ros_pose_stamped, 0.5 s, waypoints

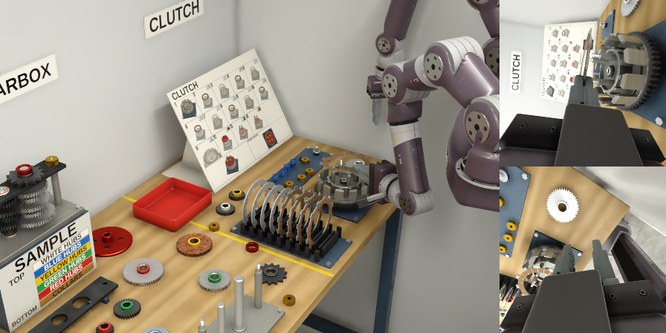R 352 -308 178, 0 0 -100, -88 -47 0, 30. L 366 -94 128, 73 -66 -15, -10 11 -99, 3. Base. Camera 90 1446 1019, 30 -81 -50, -94 -35 0
right_pose: {position: {x: 0.3517, y: -0.3084, z: 0.1777}, orientation: {x: 0.858, y: -0.514, z: 0.000, w: 0.003}}
right_gripper: {position: 0.0300}
left_pose: {position: {x: 0.3656, y: -0.0944, z: 0.1277}, orientation: {x: -0.304, y: 0.695, z: -0.595, w: 0.268}}
left_gripper: {position: 0.0026}
base: {forward: 0.0000, left: 0.0000, turn_left: 0.000}

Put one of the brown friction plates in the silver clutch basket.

right_pose: {position: {x: 0.3511, y: -0.3080, z: 0.1780}, orientation: {x: 0.860, y: -0.511, z: -0.003, w: 0.002}}
left_pose: {position: {x: 0.3673, y: -0.0966, z: 0.0918}, orientation: {x: -0.306, y: 0.694, z: -0.595, w: 0.266}}
left_gripper: {position: 0.0126}
base: {forward: 0.0001, left: 0.0002, turn_left: 0.000}
